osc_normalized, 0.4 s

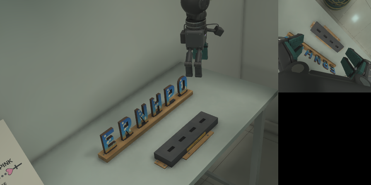R 643 -44 1156, 0 0 -100, 0 100 0, 112. Camera 455 928 1704, 33 -78 -54, -94 -32 -12

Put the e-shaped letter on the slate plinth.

[0.036, -0.486, 0.003, 0.000, 0.000, -0.189, -1.00]
